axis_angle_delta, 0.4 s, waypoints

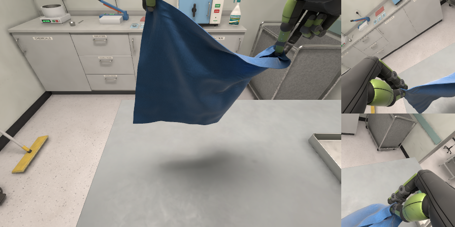R 470 -243 1210, 5 6 -100, 62 -79 -2, 0, tips 15 38 125, 26 47 125, 7 49 127, -10 43 56, -22 42 51. L 439 32 1300, 1 -5 -100, -100 -7 0, 0, tips 15 -42 125, 24 -48 125, 6 -48 126, -10 -43 56, -22 -42 51. Base. Head 0 42. Camera 106 -1 1345, 74 0 -67, 0 -100 0

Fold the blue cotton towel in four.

right position: -0.8 3.5 -3.7; rotation: 0.54 -0.55 0.64 14.6; gripper: 0.0; thumb: 0.4 3.0 -1.4; index: -0.6 -1.2 -0.5; middle: -0.4 -1.6 -1.0; ring: 0.0 0.0 0.0; little: 0.0 0.0 0.0
left position: 0.0 0.5 4.3; rotation: 0.97 0.02 -0.23 10.3; gripper: 0.1; thumb: 0.4 -3.0 -1.5; index: -0.6 1.4 -0.7; middle: -0.2 1.5 -0.9; ring: -0.1 0.1 0.0; little: 0.0 0.0 0.1
base: 0.0 0.0 0.0
